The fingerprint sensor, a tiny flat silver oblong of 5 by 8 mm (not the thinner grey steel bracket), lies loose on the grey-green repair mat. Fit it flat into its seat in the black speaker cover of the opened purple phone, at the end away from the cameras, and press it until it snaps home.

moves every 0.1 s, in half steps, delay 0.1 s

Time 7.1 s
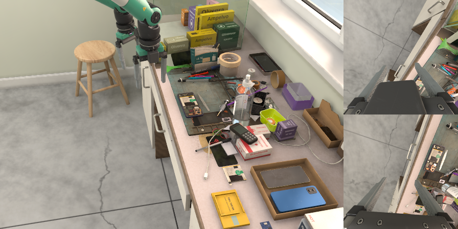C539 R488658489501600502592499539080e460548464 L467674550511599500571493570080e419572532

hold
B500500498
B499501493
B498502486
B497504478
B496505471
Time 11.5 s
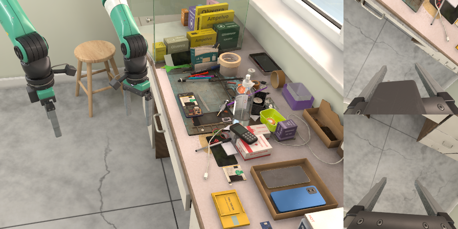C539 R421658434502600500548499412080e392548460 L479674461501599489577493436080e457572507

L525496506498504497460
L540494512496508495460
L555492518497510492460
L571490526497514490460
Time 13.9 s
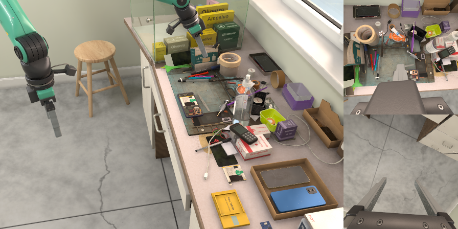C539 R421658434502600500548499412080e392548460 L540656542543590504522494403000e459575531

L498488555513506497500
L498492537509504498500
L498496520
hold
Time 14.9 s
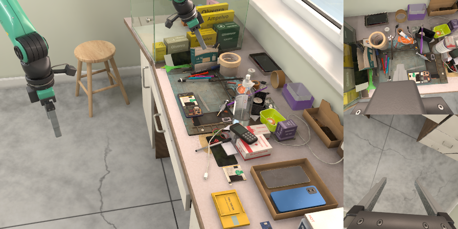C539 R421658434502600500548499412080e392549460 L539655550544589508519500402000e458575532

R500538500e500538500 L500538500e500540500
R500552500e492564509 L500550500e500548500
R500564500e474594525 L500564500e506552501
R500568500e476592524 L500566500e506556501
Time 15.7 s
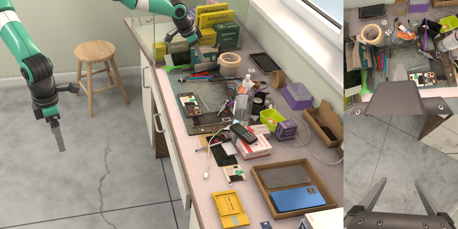C539 R421675434502600499548498412080e389571463 L539673550544589508519500402000e459592532

R502560499e500560500 L500560500e500558500
R502560499e502558499 L500560500e500558500
R500562500e500558500 L500560500e500558500
R502560499e502558499 L500558500e500558500
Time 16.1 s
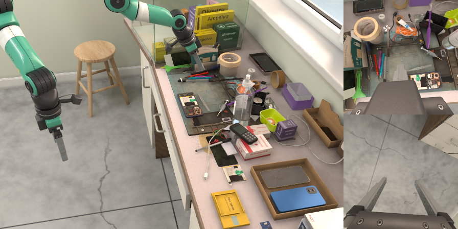C539 R421685434502600499548499412080e389581463 L539682550544589508519500402000e458602532

R502562499e500560500 L500560500e500558500
R502562499e498560501 L500562500e500558500
R500562500e500560500 L500560500e500558500
R500554500e511542489 L500554500e497560500
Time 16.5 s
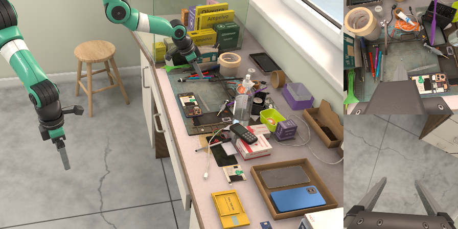C539 R421695434502600499548498412080e389591463 L539692550544589508519500402000e458612532

R502544499e526514475 L500542500e493556498
R502528499e523502477 L500530500e494540499
Re514498486
hold
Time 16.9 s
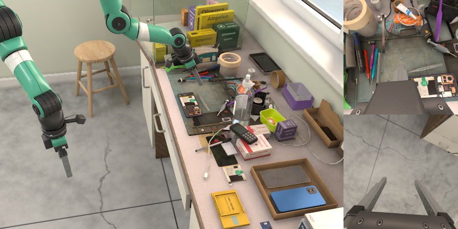C539 R421702434502600500548499412080e392593460 L539699550544589508519500402000e458619532

L500502500
hold
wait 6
L500500500500500500512
hold
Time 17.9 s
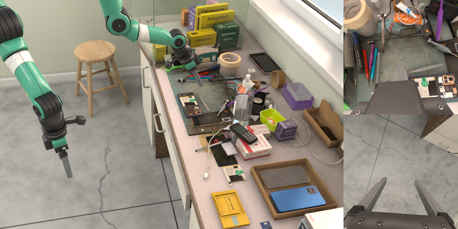C539 R421702434502600500548499412080e392593460 L539699550544589508519500402000e458619532

hold
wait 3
L503504500501500502500
L503508500499498506500
L508516501499498511500
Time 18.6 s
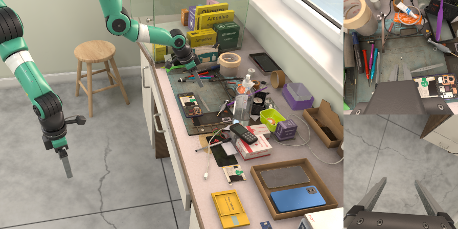C539 R421702434502600500548499412080e392593460 L539700550544589509519500402012e459619532

L511520501496498518500
L517522502496496524500
L521520501494496528500
L521516501494496528500
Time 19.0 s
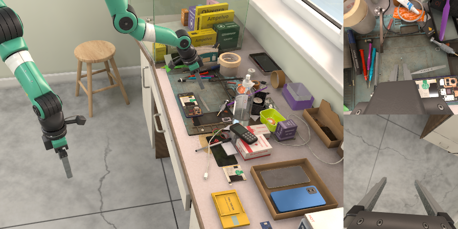C539 R421702434502600500548499412080e392593460 L541703550535594508521500402012e469616534

L520508502494496525500
L517500502494496525500
L516494500494496522500
L516486500494496522500
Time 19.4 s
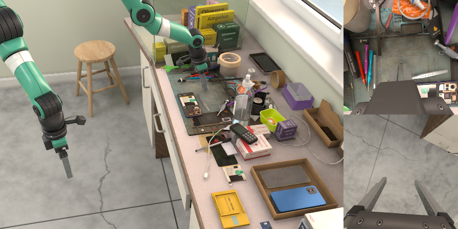C539 R421702434502600500548499412080e392593460 L545705551520598505523500403012e485609537

L513478500496496521500
L511468501496496521500
L508460501495496519500
L506460501495496517500e565432515
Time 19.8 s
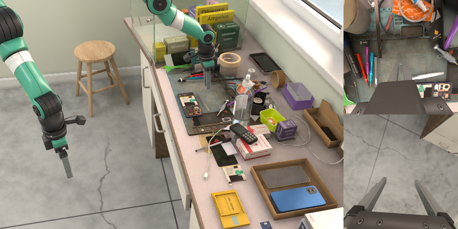C539 R421702434502600500548499412080e392593460 L547701551509600503525500403012e498598540

L500462500496496514500e560430514
L500470500497498510500e549440510
L500478500498498507500e528462506
Le512482503
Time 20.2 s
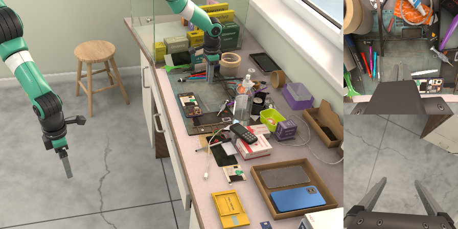C539 R421702434502600500548499412080e393592460 L548695551502600501527500404012e506589542

R499500498 L497494500
hold
hold
L500500500
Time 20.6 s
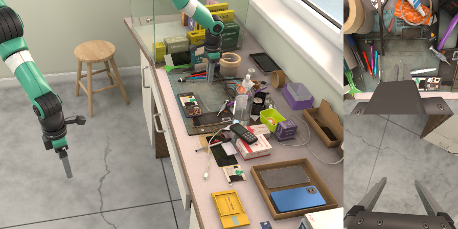C539 R421702434502600500548499412080e393592459 L547694551501600500528500404012e507587542

hold
hold
hold
R500502500
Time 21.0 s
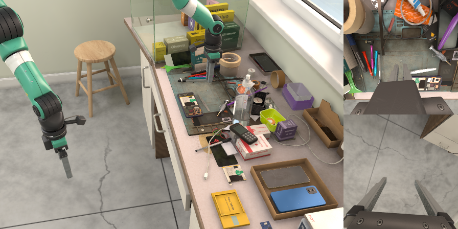C539 R421702434502600500548499412080e393592459 L547694551501600500527500404012e507587542

R500512500e495516504 L500510500e496516498
R500528500e497532502 L500528500e496532498
R500546500e495554507 L500548500e490556497
R500558500e489572511 L500560500e485576497
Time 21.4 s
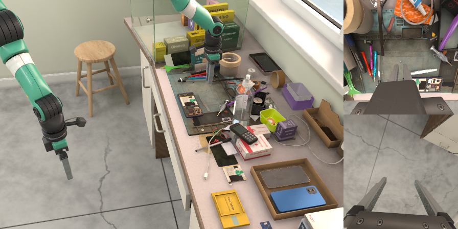C539 R421706434502600500548499412080e392597460 L547698551500600500527500404012e506592542

R502560499e492570509 L502560499e489572496
R500550500e508544494 L500550500e508542501
R502532499e511520489 L502532499e512520503
L503514500
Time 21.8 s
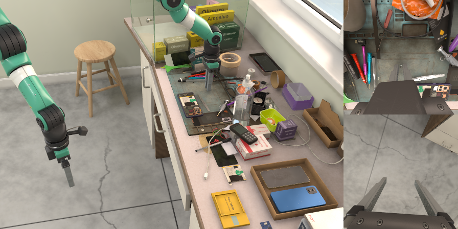C539 R421715434502600500548499412080e392605460 L547706551500600500527500404012e506601542

hold
hold
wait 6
L500502500
L500504500
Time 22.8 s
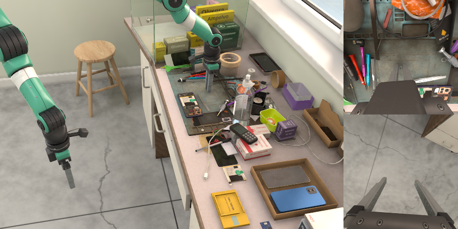C539 R421715434502600500548499412080e392605460 L547707551501600500527500404012e506601542

hold
hold
hold
hold
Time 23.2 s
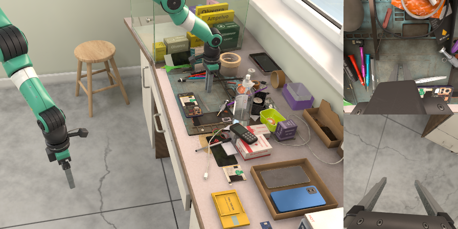C539 R421715434502600500548499412080e392605460 L547707551501600500527500404012e505602542

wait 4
L500502500
R500502500 Le499504498
hold
hold
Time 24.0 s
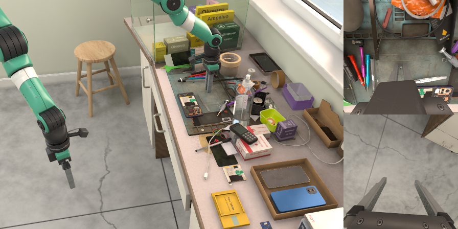C539 R421715434502600500548499412080e392606460 L547707551500600500527500404012e505603542

hold
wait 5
L500502500500500500495
hold
hold
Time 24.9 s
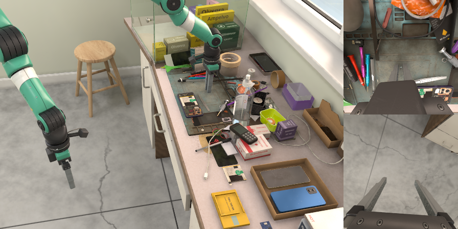C539 R421716434502600500548499412080e392606460 L548707551501600500527500404004e505603542

hold
hold
hold
hold
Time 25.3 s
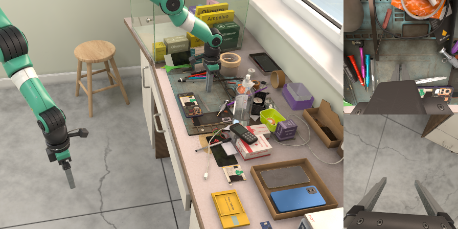C539 R421716434502600500548499412080e392606460 L548707551501600500527500404004e504604542

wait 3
R500498500 L497500500
R500494500 L497496500e506488501
R500490500 L497492500e504486499
L497494500e500490500
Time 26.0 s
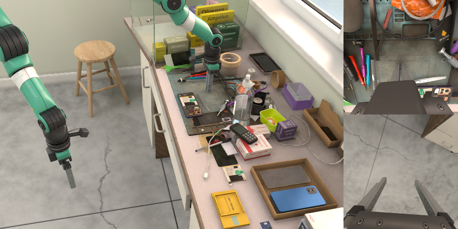C539 R421715434502600500548499412080e393605460 L547707551500600500527500404004e505602542

Le500494500
hold
hold
hold
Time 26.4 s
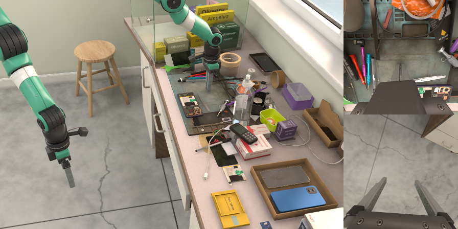C539 R421714434502600500548499412080e392604460 L547706551500600500527500404004e505602542

hold
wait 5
L499500498500512500540
L499500498500522500540
L499500498500530500540
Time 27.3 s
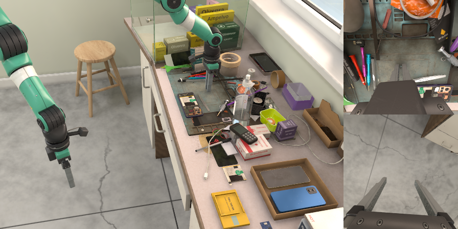C539 R421714434502600500548499412080e392604460 L547706551500600500523500403022e505601542

L499500498500532500540
L500500500500524500540
L500500500500514500529
hold
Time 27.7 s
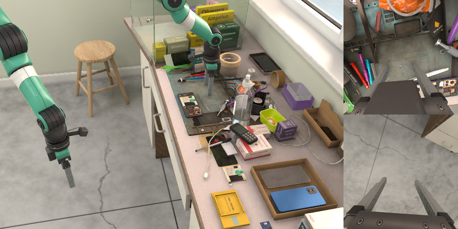C539 R421714434502600500548499412080e392604460 L547706550500600500508500400079e506601542

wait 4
L500500500500500500460
L499502498500500500460
L497502500500500500460
L497502500500500500460
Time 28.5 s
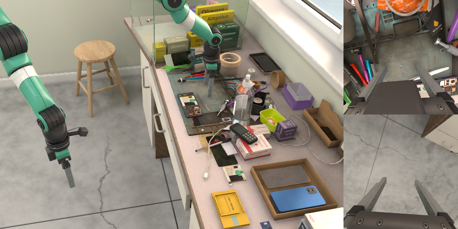C539 R421714434502600500548499412080e392604460 L547707550500600500508500400066e506601542

L500500500500500500460
L501500502500500500468
hold
hold
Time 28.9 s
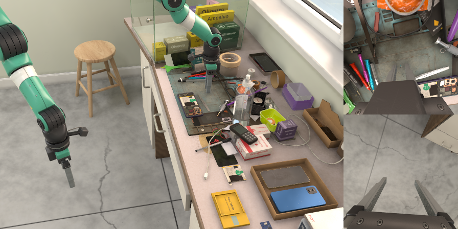C539 R421714434502600500548499412080e392604460 L547707550500600500508500400012e506601542

hold
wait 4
L500500500500500500504
hold
hold
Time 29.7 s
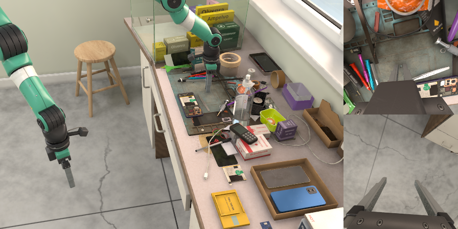C539 R421714434502600500548499412080e392604460 L547707551500600500508500400016e505601542

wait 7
L500502500
R500504500e498506501 L500506500e499506498
R500506500e498508501 Le500506500
hold
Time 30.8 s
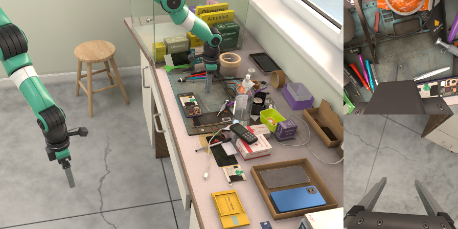C539 R421715434502600500548499412080e392605460 L547707551500600500508500400016e505602542

R500502500 L502502499
hold
hold
hold
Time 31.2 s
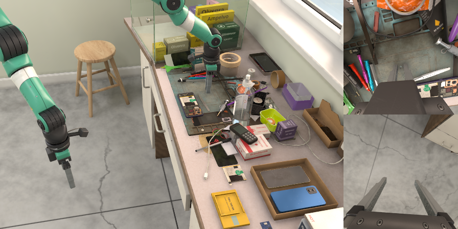C539 R421715434502600500548499412080e392605460 L547707550500600500508500400016e505603542

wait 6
L499500498500500500491
hold
hold
hold
